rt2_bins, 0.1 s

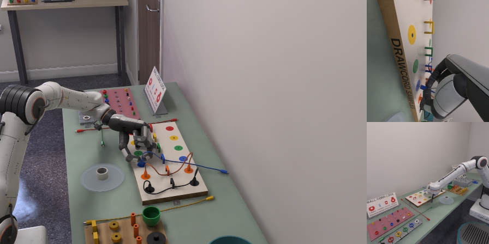R 540 309 48, 9 -81 -57, 100 8 5, 0, tips 26 53 154, 26 78 157, 9 64 88, -14 62 79, -32 60 72. Base. Camera 309 -915 1002, 25 81 -53, 96 -27 4

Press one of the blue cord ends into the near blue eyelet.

0 128 128 128 128 128 128 254 129 130 127 129 127 127 128 128 128 128 128 128 128 128 128 128 128 128
